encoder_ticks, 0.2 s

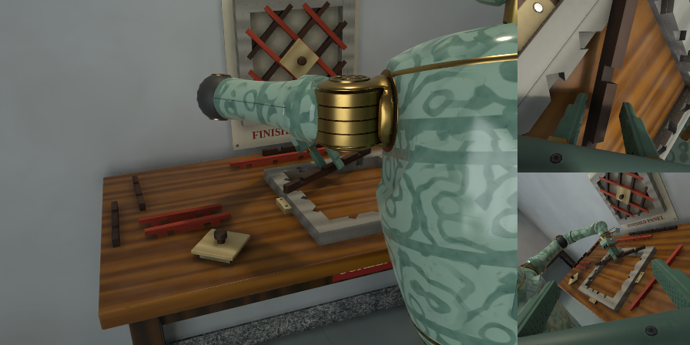R joints 20 51 49 118 -81 110 -43, 382 -349 329, 34 93 -15, 84 -37 -39, 110. L joints 103 48 -101 87 -81 87 -39, 531 200 42, -26 -50 -83, -61 -58 54, 40. Torso joints 182. Base. Camera -542 371 484, 92 2 -38, 0 -100 -5
2277,2632,2608,3386,1125,3295,1564,110,3223,2599,900,3035,1123,3035,1600,40,182,0,0,2048

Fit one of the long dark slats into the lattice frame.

2277,2632,2609,3386,1125,3296,1564,110,3234,2613,898,3077,1093,3002,1646,40,182,0,0,2048
